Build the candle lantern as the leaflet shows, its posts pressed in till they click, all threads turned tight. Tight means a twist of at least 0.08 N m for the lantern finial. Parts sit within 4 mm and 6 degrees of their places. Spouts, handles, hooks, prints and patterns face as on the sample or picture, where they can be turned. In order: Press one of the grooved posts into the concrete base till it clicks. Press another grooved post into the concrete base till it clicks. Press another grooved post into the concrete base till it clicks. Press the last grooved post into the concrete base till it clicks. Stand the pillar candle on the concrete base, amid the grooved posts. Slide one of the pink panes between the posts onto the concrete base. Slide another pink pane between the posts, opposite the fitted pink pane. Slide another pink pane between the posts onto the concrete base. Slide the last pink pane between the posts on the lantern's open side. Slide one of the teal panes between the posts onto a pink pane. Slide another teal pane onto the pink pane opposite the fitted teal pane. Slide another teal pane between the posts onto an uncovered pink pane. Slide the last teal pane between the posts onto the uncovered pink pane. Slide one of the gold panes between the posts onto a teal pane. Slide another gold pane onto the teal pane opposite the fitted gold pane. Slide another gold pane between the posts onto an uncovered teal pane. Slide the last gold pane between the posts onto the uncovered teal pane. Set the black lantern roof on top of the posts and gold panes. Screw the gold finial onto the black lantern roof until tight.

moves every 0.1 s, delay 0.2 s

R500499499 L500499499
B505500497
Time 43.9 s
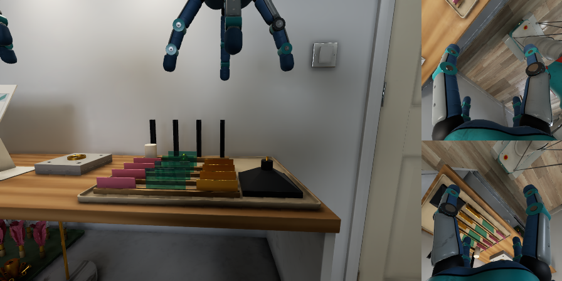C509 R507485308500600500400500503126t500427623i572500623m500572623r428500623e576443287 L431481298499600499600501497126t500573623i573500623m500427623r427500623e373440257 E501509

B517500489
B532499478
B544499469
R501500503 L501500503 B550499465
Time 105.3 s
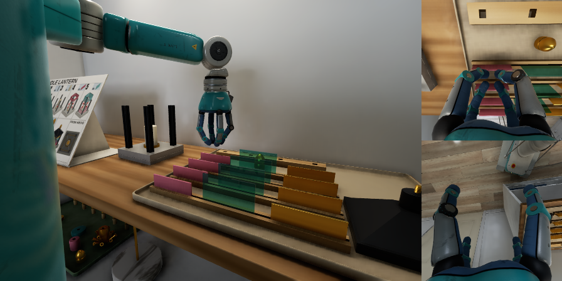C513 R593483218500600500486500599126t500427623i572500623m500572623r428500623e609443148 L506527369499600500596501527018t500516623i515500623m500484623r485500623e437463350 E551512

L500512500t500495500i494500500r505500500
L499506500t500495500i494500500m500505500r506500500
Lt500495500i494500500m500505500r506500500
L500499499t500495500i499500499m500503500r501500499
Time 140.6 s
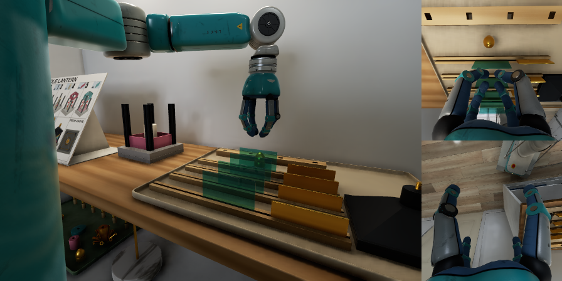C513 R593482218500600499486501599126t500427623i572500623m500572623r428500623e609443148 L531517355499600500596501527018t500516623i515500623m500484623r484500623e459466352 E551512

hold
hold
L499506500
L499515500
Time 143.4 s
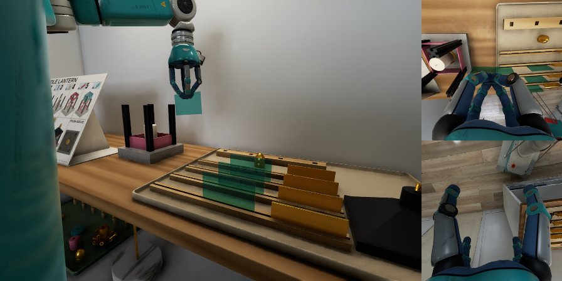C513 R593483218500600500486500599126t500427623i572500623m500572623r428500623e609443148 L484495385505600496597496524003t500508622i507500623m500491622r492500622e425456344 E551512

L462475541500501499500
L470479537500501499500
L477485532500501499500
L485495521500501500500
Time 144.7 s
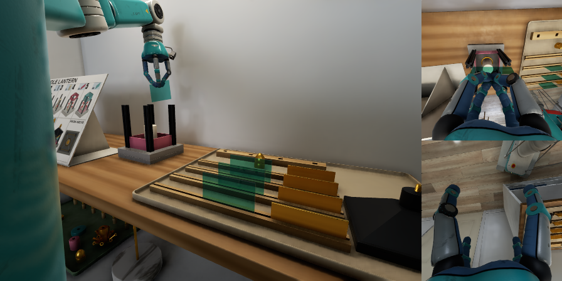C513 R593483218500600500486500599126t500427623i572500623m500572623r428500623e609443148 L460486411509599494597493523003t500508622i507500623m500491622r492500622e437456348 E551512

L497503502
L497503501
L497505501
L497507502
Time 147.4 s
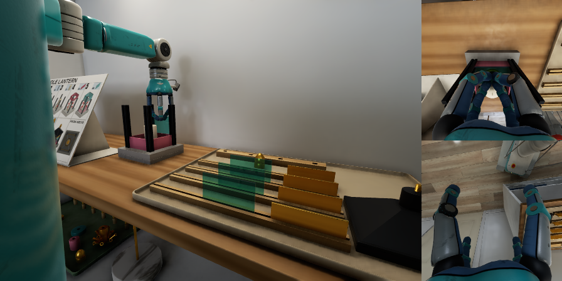C513 R593483218500600500486500599126t500427623i572500623m500572623r428500623e609443148 L460514411499600500597501523006t500509623i509500623m500489623r489500623e428464347 E551512

L502459497r499500500
L513464485t500502500i503500500
L526474472t500502500i503500500m500498500r498500500
L536491461500499500500t500502500i503500500
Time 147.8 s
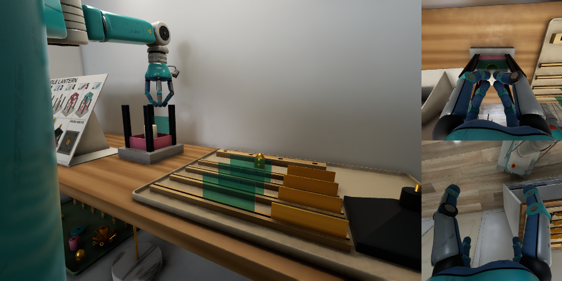C513 R593483218500600500486500599126t500427623i572500623m500572623r428500623e609443148 L461500411499600500597501523013t500513623i512500623m500487623r487500623e429460347 E551512

L541506456t500502500
L542513454e495495497
L543514453499499499500e500499500
L543514453e506502503
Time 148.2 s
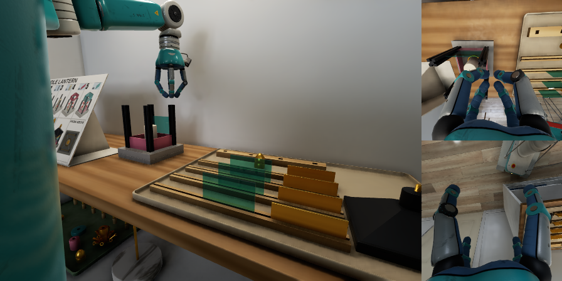C513 R593483218500600500486500599126t500427623i572500623m500572623r428500623e609443148 L475496395499600500597501524016t500515623i515500623m500485623r485500623e426457345 E551512

L543516453500499500500
L544516453500499500500
L543515454
L543515454
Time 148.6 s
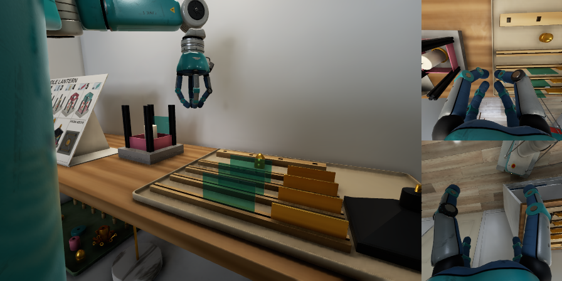C513 R593483218500600499486500599126t500427623i572500623m500572623r428500623e609443148 L494503374499600500597501525017t500516623i516500623m500485623r485500623e428458346 E551512

L542515454
L539514457500499499500
L534514463
L522514475499499500500
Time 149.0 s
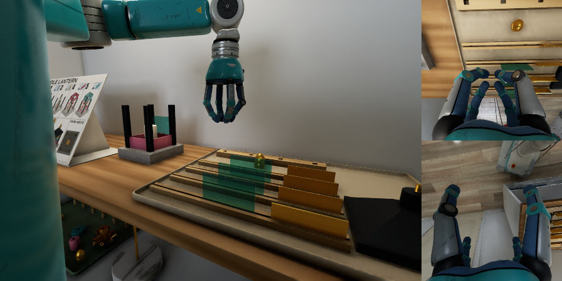C513 R593483218500600500486500599126t500427623i572500623m500572623r428500623e609443148 L513510354499600500597501525017t500516623i516500623m500485623r485500623e441462350 E551512

L511513487
L503508495
L500502499
hold
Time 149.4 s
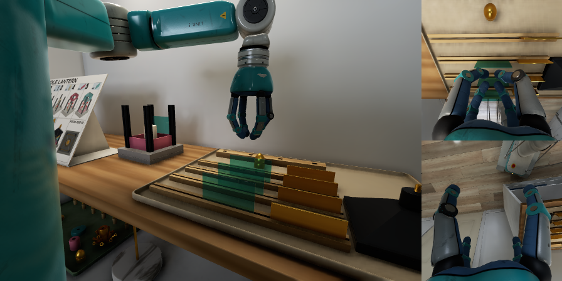C513 R593483218500600500486500599126t500427623i572500623m500572623r428500623e609443148 L523517342499600500596501527017t500516623i516500623m500485623r485500623e452466352 E551512

hold
hold
L499507500
L499516500e500502500
L499521499e499506501
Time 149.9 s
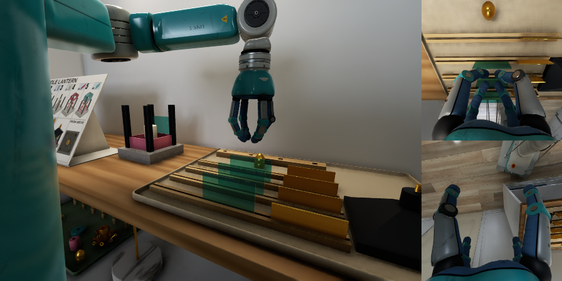C513 R593483218500600500486500599126t500427623i572500623m500572623r428500623e609443148 L523518342499600500596501527017t500516623i516500623m500485623r485500623e452467352 E551512

L499521499t500497500i496500500m500503500r503500500e500509501
L499518500t500496500i495500500m500504500r504500500
L500513500t500496500m500504500
L500506499t500496500i495500500m500505500r504500500
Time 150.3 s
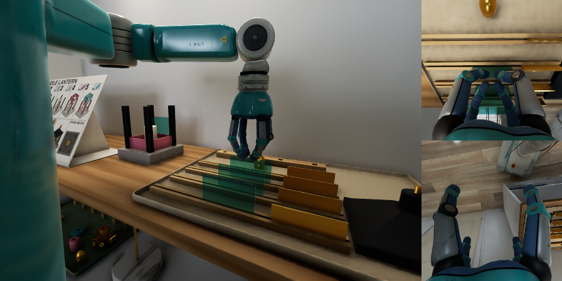C513 R593483218500600500486500599126t500427623i572500623m500572623r428500623e609443148 L523528342499600500596501527015t500514623i514500623m500486623r486500623e452470352 E551512

L499501499t500496500i495500500m500505500r504500500
Lt500496500i495500500m500505500r504500500
Lt500499500i498500499m500501499r501500500
L500497500t500496497i492500495m500507495r507500496
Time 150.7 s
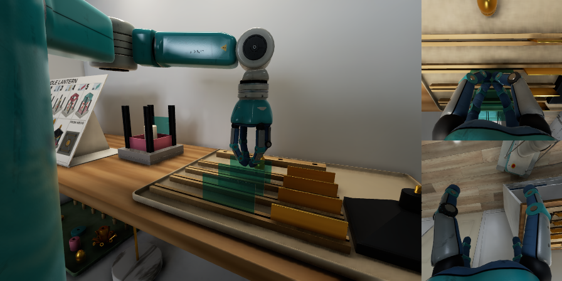C513 R593483218500600500486500599126t500427623i572500623m500572623r428500623e609443148 L523531342499600500596501526007t500510623i510500624m500490624r489500623e452472353 E551512

L499490500t500492494i486500491m500513491r513500492
L499481500t500489493i483500489m500517490r516500490
L495472502i485500490m500515491
L489467506500500499500t500491495i485500491r514500492
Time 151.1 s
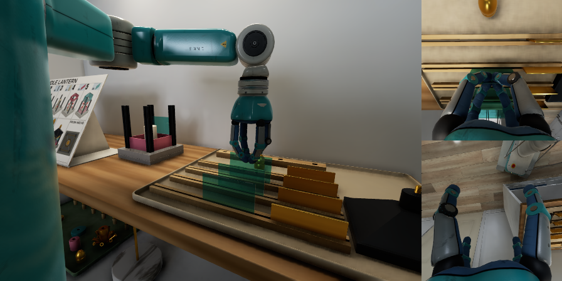C513 R593483218500600500486500599126t500427623i572500623m500572623r428500623e609443148 L523529342499600500596501527004t500509622i508500623m500491622r491500622e452471352 E551512

L476465513m500514492
L464464521499501498500
L457467525
L454470527499501499500
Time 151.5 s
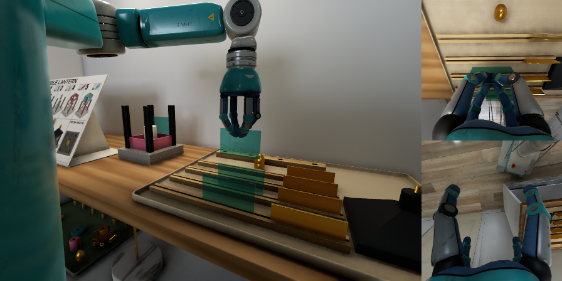C513 R593483218500600500486500599126t500427623i572500623m500572623r428500623e609443148 L516514347501600499596500526003t500508622i508500622m500492622r492500622e445465351 E551512

L454471528499501499500
L453472528499501499500
L452472528499501499500
L453473528
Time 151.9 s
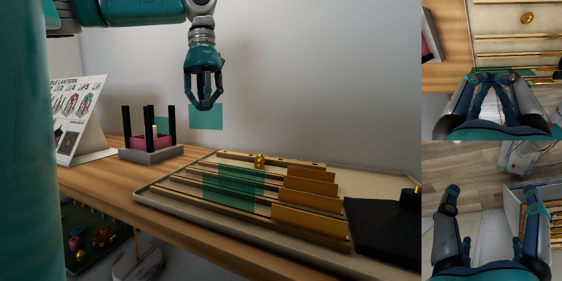C513 R593483218500600500486500599126t500427623i572500623m500572623r428500623e609443148 L496501359503600498597498525003t500508622i508500622m500492622r492500622e426457345 E551512

L454473528500500499500
L454473528500501498500
L453473528499501498500
L453473528
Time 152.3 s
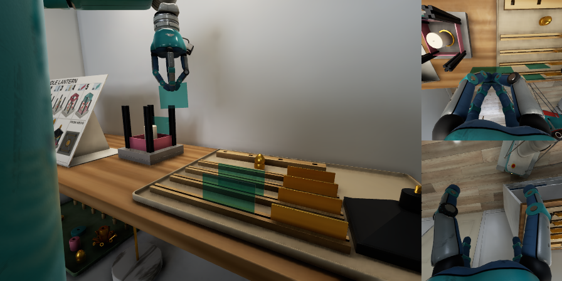C513 R593483218500600500486500599126t500427623i572500623m500572623r428500623e609443148 L476490372505600496597496524003t500508622i508500622m500492622r492500622e414452337 E551512

L454476528499501499500
L456481526
L467496519
L481511511500500499500
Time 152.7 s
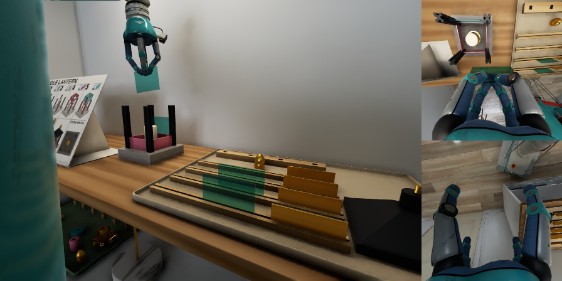C513 R593483218500600500486500599126t500427623i572500623m500572623r428500623e609443148 L456479385508600494597494523003t500508622i508500622m500492622r492500622e410450333 E551512

L490515506
L495512503
L497510501
L497509501
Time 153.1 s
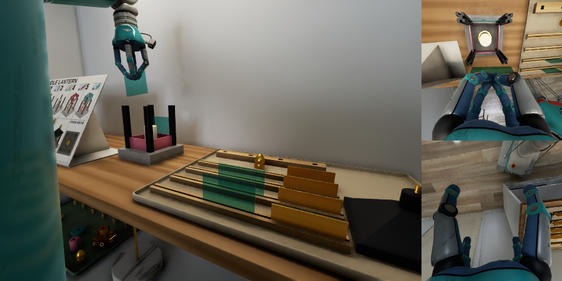C513 R593483218500600500486500599126t500427623i572500623m500572623r428500623e609443148 L448483390509599494597493523003t500508622i508500622m500492622r492500622e409450332 E551512

hold
L499500500
hold
hold
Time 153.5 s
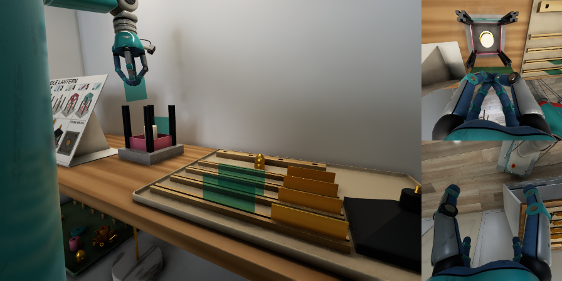C513 R593483218500600500486500599126t500427623i572500623m500572623r428500623e609443148 L447487390509599494597493523003t500508622i508500622m500492622r492500622e408450332 E551512

L499502500500501500500
L498505499
L498505499500501500500
L498504500
L497505502
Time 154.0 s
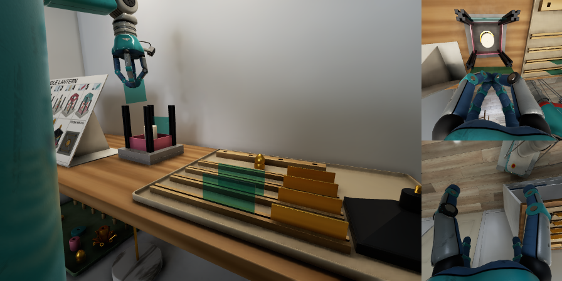C513 R593483218500600500486500599126t500427623i572500623m500572623r428500623e609443148 L447488390509599494597493522003t500508622i508500622m500492622r492500622e408449331 E551512

L496506502
L498506500501500502500
L501505498503500504500
L503505498503500505500
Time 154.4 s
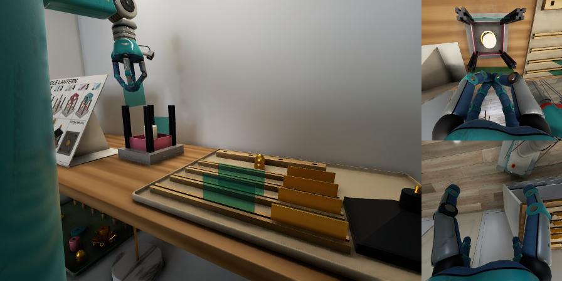C513 R593483218500600500486500599126t500427623i572500623m500572623r428500623e609443148 L446491391508599494597493522003t500508622i508500622m500492622r492500622e407449331 E551512

L503507498503500505500
L503512498503500504500
L501517498502500503500e497504499
L500525499
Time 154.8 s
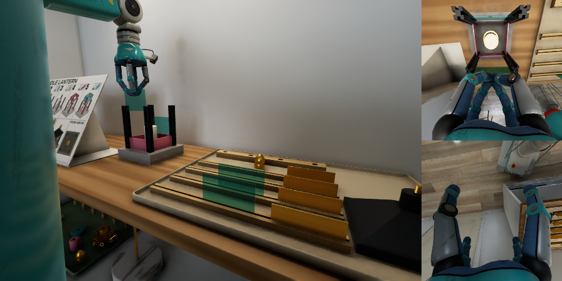C513 R593483218500600500486500599126t500427623i572500623m500572623r428500623e609443148 L447495390501600499598499521003t500508622i508500622m500492622r492500622e407449330 E551512

L500531500
L499531499
L499526499
L500519500
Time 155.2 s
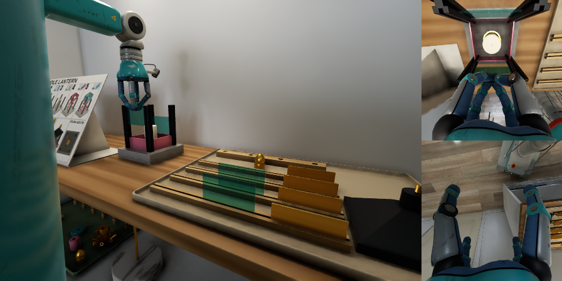C513 R593483218500600500486500599126t500427623i572500623m500572623r428500623e609443148 L447507390499600500598501521003t500508622i508500622m500492622r492500622e406450330 E551512

L500513500
L499507500
hold
hold
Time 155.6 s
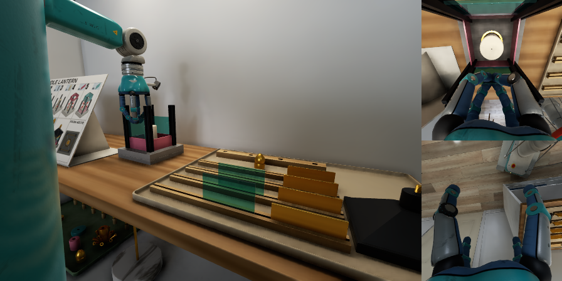C513 R593483218500600500486500599126t500427623i572500623m500572623r428500623e609443148 L447515390499600499598501521003t500508622i508500622m500492622r492500622e406451331 E551512

L500499500t500494497i489500494m500510495r511500494
Lt500498499i496500498m500504498r504500498
Lt500501500i501500500m500499500r499500500
L500497500t500502500i502500500m500498500r498500500
L499487499t500503500i503500500m500497500r497500500
L499476499
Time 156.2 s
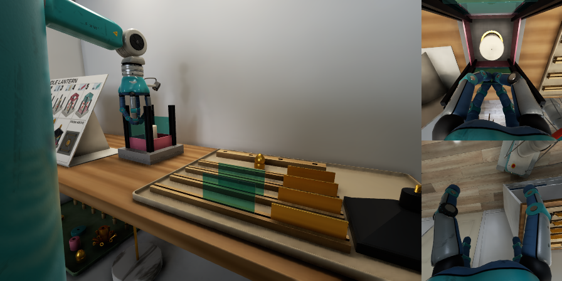C513 R593483218500600500486500599126t500427623i572500623m500572623r428500623e609443148 L447515390499600500598501521006t500510622i509500623m500490623r490500622e406451331 E551512

L499465499
L502459497
L514464488500499500500t500501500i502500500m500499500r499500500
L527474476t500503500i504500500m500497500r497500500
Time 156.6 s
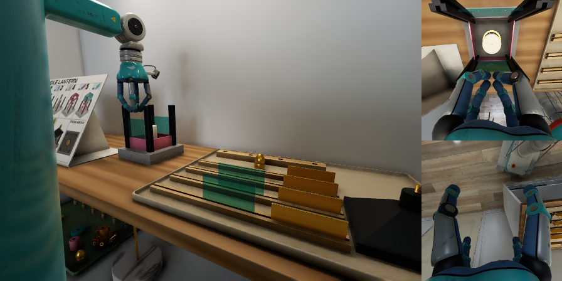C513 R593483218500600500486500599126t500427623i572500623m500572623r428500623e609443148 L447504390500600500598500521011t500512622i512500623m500488623r488500622e406450330 E551512

L538490467500499500500
L545504461t500502501r497500501
L548513459500499500500t500501501m500498501
L547515459
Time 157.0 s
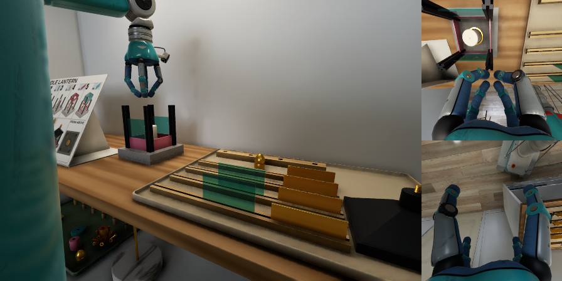C513 R593483218500600500486500599126t500427623i572500623m500572623r428500623e609443148 L460496378499600500597501523015t500515622i515500623m500486622r486500622e406449330 E551512

L547515459499499499500
L547515459
L547515459499498500500
L547515459e536513524
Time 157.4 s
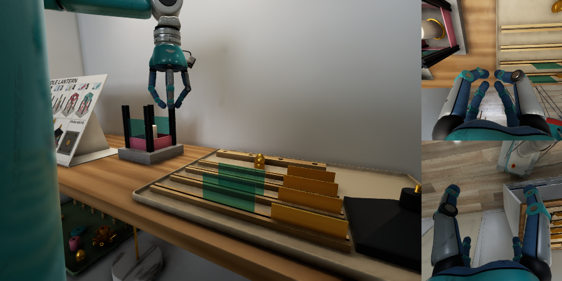C513 R593483218500600500486500599126t500427623i572500623m500572623r428500623e609443148 L481503360499600500597501524018t500515623i515500623m500484623r485500623e412451335 E551512

L547515459
L546515459500499499500
L543515462
L537514468
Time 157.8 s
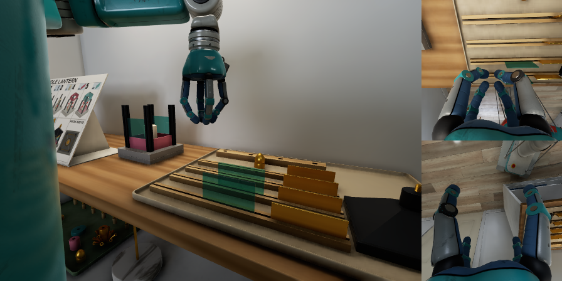C513 R593483218500600500486500599126t500427623i572500623m500572623r428500623e609443148 L502509341499600500597501525018t500515623i515500623m500484623r485500623e427457345 E551512

L524514478500499500500
L511513489
L503508496
hold
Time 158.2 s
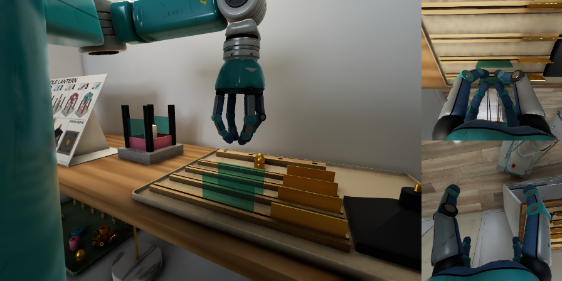C513 R593483218500600500486500599126t500427623i572500623m500572623r428500623e609443148 L515516329499600500596501526018t500515623i515500623m500484623r485500623e446464351 E551512

hold
hold
L499507500
L500516500
L500521500
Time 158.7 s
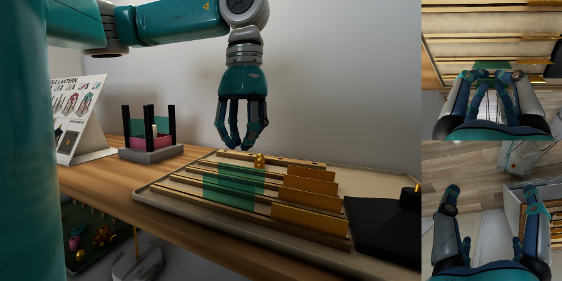C513 R593483218500600500486500599126t500427623i572500623m500572623r428500623e609443148 L516518329499600500596501526018t500515623i515500623m500484623r485500623e447465352 E551512

L500521500t500496500i496500500m500505500r504500500
L499518500t500495500r505500500
L499513499t500495500i496500500m500506500r505500500
L499506499t500495500i495500500m500506500r506500500
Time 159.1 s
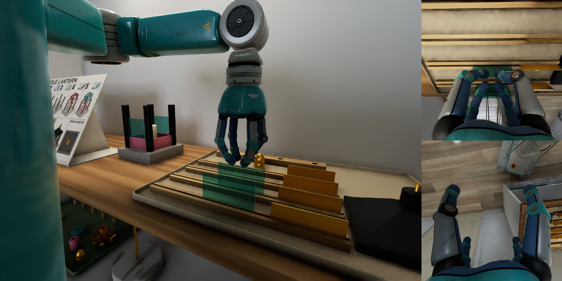C513 R593483218500600500486500599126t500427623i572500623m500572623r428500623e609443148 L516527329499600500596501526016t500515623i515500623m500485623r485500623e448469352 E551512

Lt500495500i495500500m500506500r506500500
Lt500500499i495500500m500501499r504500499
Lt500498499i498500499m500504498
L499498500t500493496i492500495m500510494r509500494
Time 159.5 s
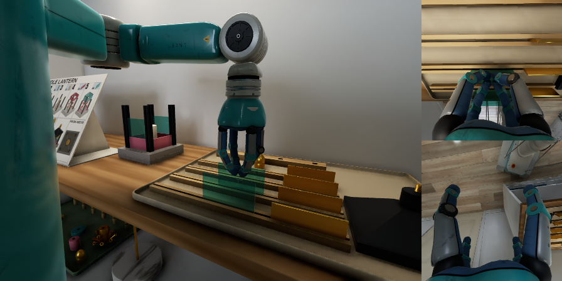C513 R593483218500600500486500599126t500427623i572500623m500572623r428500623e609443148 L516530329499600500596501526006t500509624i510500623m500490624r490500624e448471352 E551512

L499490500t500489494i487500491m500516491r515500491
L499480500500498500500t500487493i484500490m500519489r518500489
L497472503501493499500m500517490
L492468509501486499500e488482496
